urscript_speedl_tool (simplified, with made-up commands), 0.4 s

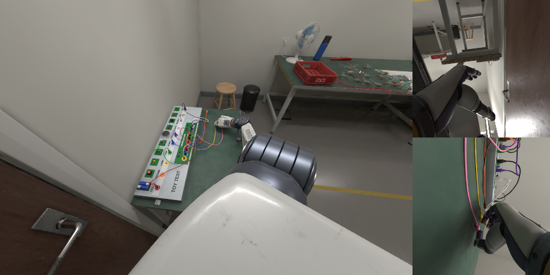R 108 668 728, -6 63 77, -100 -8 -1, 10, tips 18 29 106, 18 65 108, 7 44 74, -10 40 66, -22 39 59. L -194 695 -281, -45 -70 55, -29 -47 -83, 96, tips 15 12 123, 21 -106 124, 4 -106 125, -13 -107 122, -28 -104 102. Base. Head -55 48. Camera 1430, 0 75 67, 100 0 0

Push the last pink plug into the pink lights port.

right: speedl(in_tool([0.011, 0.000, 0.007, 0.00, -0.03, 0.00]), a=5)
right: rq_move(228)
right: set_thumb([0.000, 0.000, 0.000])
right: set_index([0.000, 0.000, 0.000])
right: set_middle([0.000, 0.000, 0.000])
right: set_ring([0.000, 0.000, 0.000])
right: set_little([0.000, 0.000, 0.000])
left: speedl(in_tool([0.000, 0.000, 0.000, 0.00, 0.00, 0.00]), a=5)
left: rq_move(0)
left: set_thumb([0.000, 0.000, 0.000])
left: set_index([0.000, 0.000, 0.000])
left: set_middle([0.000, 0.000, 0.000])
left: set_ring([0.000, 0.000, 0.000])
left: set_little([0.000, 0.000, 0.000])
set_base([0.000, 0.000, 0.000])
set_head([0.00, 0.00])
